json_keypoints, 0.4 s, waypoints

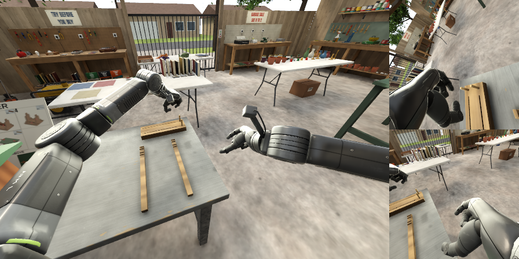R 508 -30 151, 16 67 -73, 96 -28 -5, 47, tips 15 5 123, 15 89 124, 6 44 75, -10 40 66, -21 39 60. L 725 242 153, 21 20 -96, -82 57 -6, 13, tips 17 -26 106, 17 -66 107, 6 -43 74, -10 -41 66, -21 -39 59. Base. Head 10 31. Camera 133 16 491, 78 15 -60, 17 -98 -2
{"right": {"points": [488.6, -109.3, 238.8, 475.8, -20.1, 152.9, 539.8, -38.9, 149.7], "thumb": [15.1, 4.7, 123.4], "index": [14.6, 89.4, 124.0], "middle": [5.9, 43.6, 74.6], "ring": [-10.0, 40.4, 66.0], "little": [-21.2, 39.2, 59.6]}, "left": {"points": [699.2, 217.4, 268.0, 710.9, 251.0, 152.2, 738.3, 232.0, 154.3], "thumb": [16.9, -26.2, 106.4], "index": [17.4, -65.8, 107.2], "middle": [5.7, -43.3, 74.2], "ring": [-9.7, -40.7, 65.7], "little": [-21.2, -39.5, 59.1]}, "base": [0.0, 0.0, 0.000], "head": [0.174, 0.549]}

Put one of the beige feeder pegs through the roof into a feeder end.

{"right": {"points": [488.9, -109.7, 238.6, 475.9, -20.4, 152.7, 540.1, -39.3, 149.4], "thumb": [15.1, 5.2, 123.4], "index": [14.6, 89.3, 124.0], "middle": [6.4, 43.6, 74.4], "ring": [-9.2, 39.9, 66.0], "little": [-20.5, 38.7, 59.7]}, "left": {"points": [709.3, 158.9, 189.3, 748.8, 223.7, 95.4, 768.6, 206.5, 95.5], "thumb": [17.4, -28.7, 106.2], "index": [17.6, -65.7, 107.7], "middle": [6.0, -43.2, 74.2], "ring": [-9.7, -40.4, 65.6], "little": [-21.3, -39.5, 59.2]}, "base": [0.0, 0.1, 0.000], "head": [0.171, 0.549]}
